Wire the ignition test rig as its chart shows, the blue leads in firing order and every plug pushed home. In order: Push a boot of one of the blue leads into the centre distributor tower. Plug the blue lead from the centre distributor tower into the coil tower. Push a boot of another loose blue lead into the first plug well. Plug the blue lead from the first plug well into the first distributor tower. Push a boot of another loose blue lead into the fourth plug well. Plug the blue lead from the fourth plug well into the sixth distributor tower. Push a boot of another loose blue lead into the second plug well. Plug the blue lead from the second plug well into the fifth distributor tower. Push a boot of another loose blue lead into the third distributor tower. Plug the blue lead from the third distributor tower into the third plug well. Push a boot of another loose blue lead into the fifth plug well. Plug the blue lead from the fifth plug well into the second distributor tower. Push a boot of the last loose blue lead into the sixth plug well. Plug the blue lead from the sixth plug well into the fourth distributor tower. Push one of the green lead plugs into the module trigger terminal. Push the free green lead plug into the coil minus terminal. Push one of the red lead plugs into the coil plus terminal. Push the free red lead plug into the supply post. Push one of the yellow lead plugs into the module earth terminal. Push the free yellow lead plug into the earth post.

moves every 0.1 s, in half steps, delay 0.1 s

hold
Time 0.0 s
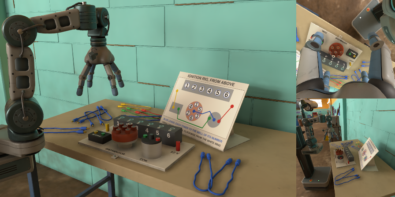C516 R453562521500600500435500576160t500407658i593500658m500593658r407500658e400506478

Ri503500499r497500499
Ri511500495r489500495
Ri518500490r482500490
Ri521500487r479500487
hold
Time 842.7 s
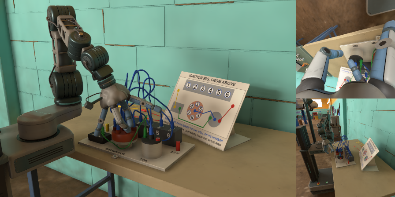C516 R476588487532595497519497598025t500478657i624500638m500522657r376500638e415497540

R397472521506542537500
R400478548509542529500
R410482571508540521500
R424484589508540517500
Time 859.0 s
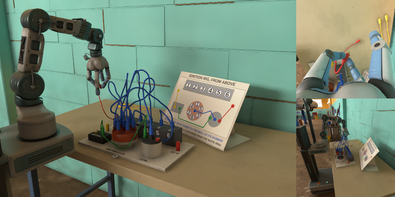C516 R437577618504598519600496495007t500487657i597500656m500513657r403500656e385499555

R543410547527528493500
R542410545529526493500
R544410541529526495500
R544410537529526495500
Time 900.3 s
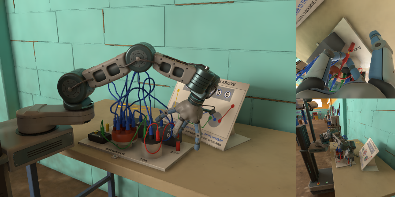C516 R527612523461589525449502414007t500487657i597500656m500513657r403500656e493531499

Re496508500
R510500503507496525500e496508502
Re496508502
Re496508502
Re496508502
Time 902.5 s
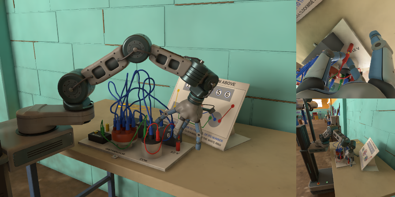C516 R527612523463591520453500412007t500487657i597500656m500513657r403500656e490524503

hold
hold
hold
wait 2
R498502500
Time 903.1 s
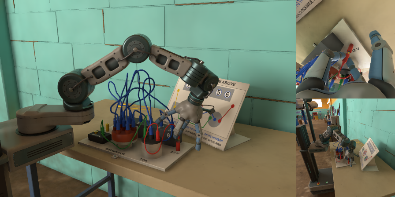C516 R527613523463591520453500412007t500487657i597500656m500513657r403500656e490524503

R498504502
R500506502
R500506500
R500506500
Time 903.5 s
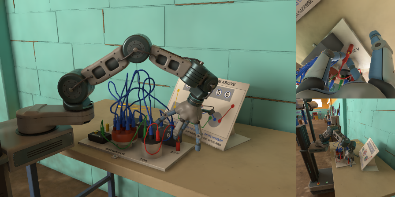C516 R527614523463591520453500412007t500487657i597500656m500513657r403500656e490524503

R500506500
hold
hold
R504504498
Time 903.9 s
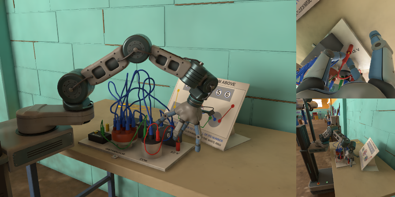C516 R527615523463591520453500412007t500487657i597500656m500513657r403500656e490524503

R506504497
R508506497
R508506497
hold
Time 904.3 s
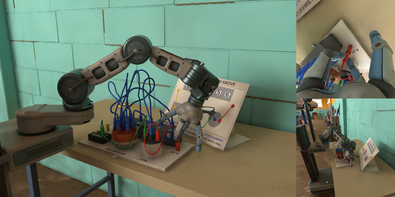C516 R528614522463591520453500412007t500487657i597500656m500512657r403500656e491525503

hold
hold
R502518500t500516491i502500499m500475484r498500499e502518500
R502524500t500521487m500468477
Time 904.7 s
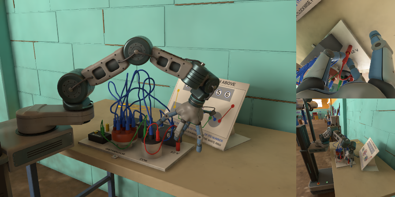C516 R528615522463591520453500412007t500487656i598500655m500512657r402500656e491527503

R502520500i501500500m500467476r499500500
R502514498i499500501r501500500
R502516500r501500501
hold
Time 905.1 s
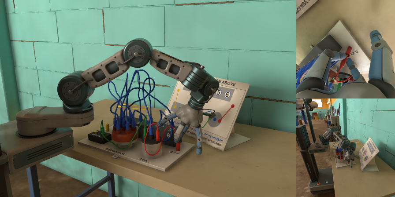C516 R528617522463591520453500412006t500488656i598500656m500512657r402500655e491528503

hold
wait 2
R504514500
R504516500
hold
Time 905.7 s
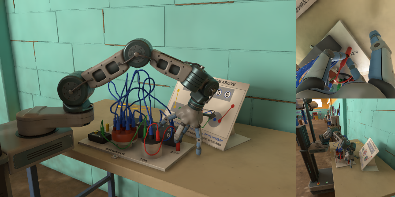C516 R528618522463591520453500412005t500488656i598500656m500512657r402500656e491528503

hold
R508516505501502506500
R508516503
R504516500507502495500e495488485
R498514498510502483500e474446479
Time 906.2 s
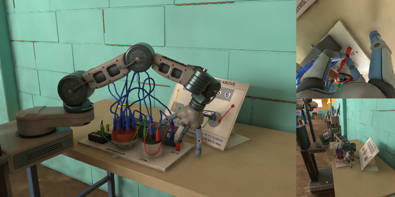C516 R528618523461590521453500412005t500488655i598500656m500513657r402500656e492530501

R500514498501500488500
R502514500492500501500
R504514502491500505500
hold
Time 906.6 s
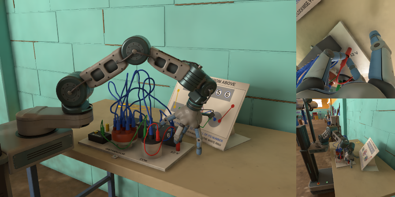C516 R528618522465591521453502412005t500488655i598500656m500513657r402500656e490526502

R502514500
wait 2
R502512500
R502508500
R504508498
hold
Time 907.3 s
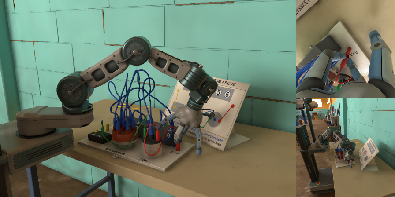C516 R528618522465592520453502412006t500488655i598500656m500513657r402500656e490526502

R506508499
R508508497
hold
hold
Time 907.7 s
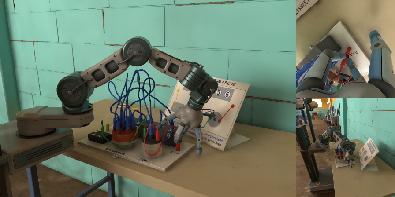C516 R528618522465591520453501412006t500488655i598500656m500513657r402500656e490526502

hold
R508508497
R510508497
R511506495
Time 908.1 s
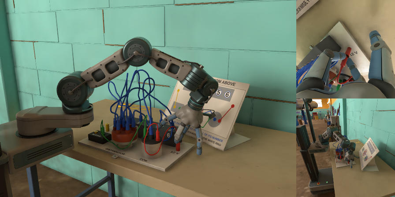C516 R528618522465591520453501412006t500488655i598500656m500513657r402500656e491527502

R511506495
hold
hold
hold
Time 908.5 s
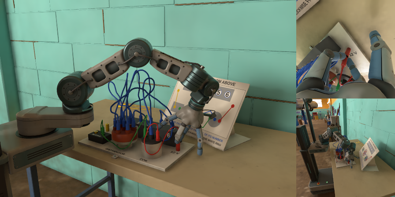C516 R529618522465591520453501412006t500488655i598500656m500513657r402500656e491527502

R508504497
R510504497
hold
hold
R508504497
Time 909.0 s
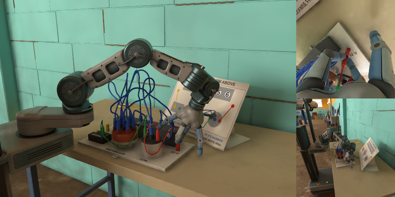C516 R529618522464591520453501412006t500488655i598500656m500513657r402500656e491528502

R506504499
R504506498
R502506500
hold
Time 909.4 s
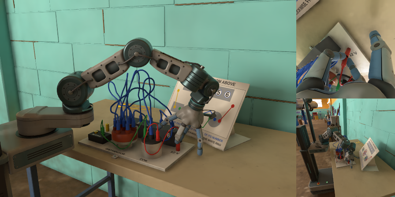C516 R529618522465591520453501412006t500488655i598500656m500513657r402500656e491527502

R502506500
hold
hold
hold
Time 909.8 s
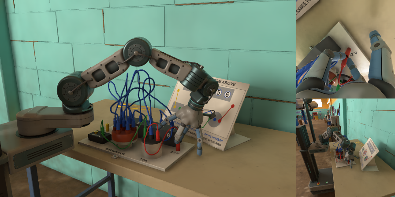C516 R528618522465592520453501412006t500488655i598500656m500513657r402500656e490526502

hold
R502508500
hold
R502510500
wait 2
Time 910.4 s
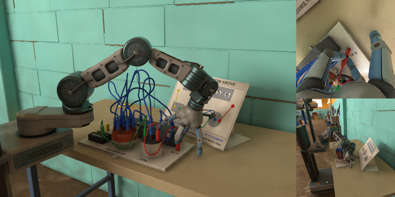C516 R528618522465592520453502412006t500488655i598500656m500513657r402500656e490526502

R506508503503502506500
R506510499505502509500
R504510498508500505500
R502508498506500499500e500506502
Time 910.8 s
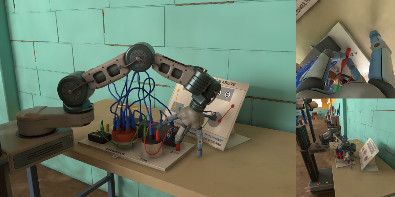C516 R529618522462590523453502412006t500488655i598500656m500513657r402500656e493532500

R502508498500500498500e495490514
R502508502494502499500e498490518
hold
hold
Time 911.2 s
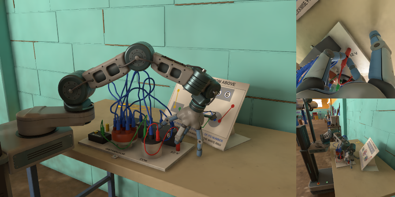C516 R528618522463590522453502412006t500488655i598500656m500513657r402500656e492531502

hold
R502506500
R500504500
R500502500
R500500500
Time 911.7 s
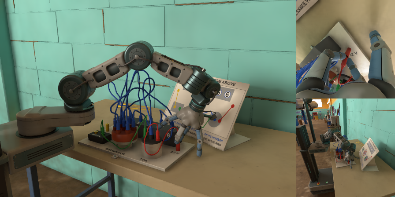C516 R528618522463590522452502412006t500488655i598500656m500513657r402500656e492530503

hold
hold
R500504500
R502506500
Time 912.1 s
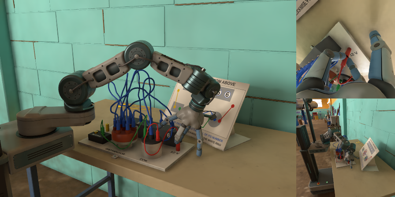C516 R528618522463590522452502412006t500488655i598500656m500513657r402500656e491529503

R502508500
hold
R502510500500500502500
R504512500
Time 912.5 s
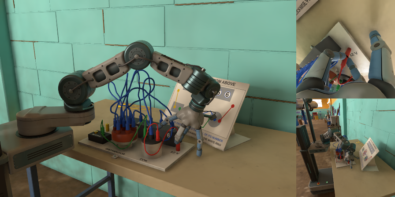C516 R528618522463590522452502412006t500488655i598500656m500513657r402500656e492530503

hold
R502510500
hold
hold
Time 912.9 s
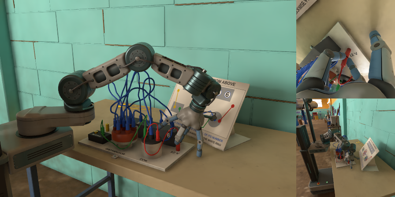C516 R528619522462590522453501412006t500488655i598500656m500513657r402500656e492531503

R500504500e494510499
R498500502t500516491m500474483r501500500
Rt500505497m500491495r501500500
Rt500499500m500501500r499500500
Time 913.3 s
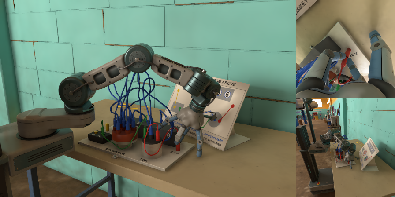C516 R528619522462590522452501412006t500488656i598500656m500513657r403500656e492532503

Rt500497500m500503500r499500500
hold
R500500500
Rt500499500m500501500
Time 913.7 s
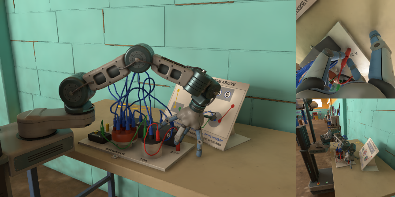C516 R528619522462590522452501412012t500485656i598500656m500516657r402500656e492532503

R500494500
R498488500
R498486500t500499501i512500493m500502500r489500493
R498488500t500498501i515500491r485500491
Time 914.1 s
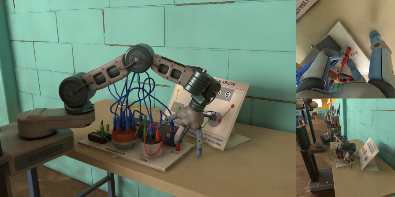C516 R528617522462590522452501412013t500484656i598500656m500516657r402500656e492532502

R500492500t500498501i518500488m500502500r485500491
R500498500500500500500t500498501i514500490r486500490
Ri510500493r488500490
Ri506500496r491500492
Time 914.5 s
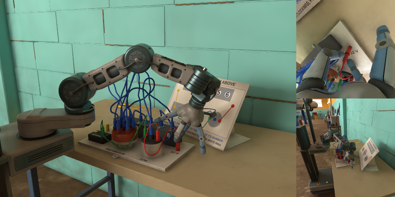C516 R528616522462590522453501412018t500482657i616500644m500518657r384500645e492532502

Ri505500496r494500495
Ri504500496
R500498500
R500496500i502500498
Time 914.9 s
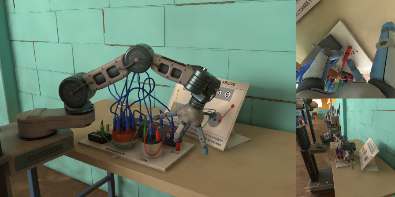C516 R528616522462590522453501412018t500481657i623500639m500518657r376500638e492532502

R500496500
hold
hold
R500502500
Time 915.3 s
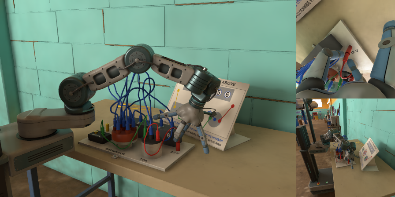C516 R528615522462590522453501412018t500481657i624500638m500518657r376500638e492533502

Rt500505500m500496500
R500502502
Rt500505500m500496500
Rt500505500m500496500
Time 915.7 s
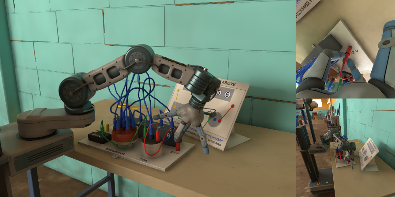C516 R528616522462590522453501412011t500486658i624500638m500516657r376500638e492533502

R500500500t500503500m500501500
Rt500508495i498500502m500487493r501500501
Rt500516490i496500504m500475484r504500504
Rt500521485i493500506m500466475r507500506
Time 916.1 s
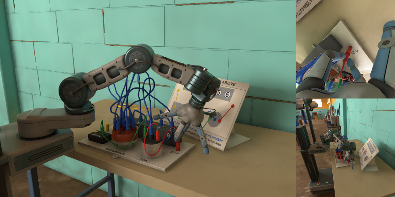C516 R528616522462590522452501412007t500488657i623500639m500514657r377500639e492533502

Ri493500505m500467476r507500506
Ri493500505m500467477r507500506
Rt500520487i493500505r507500505
Ri493500505r507500505
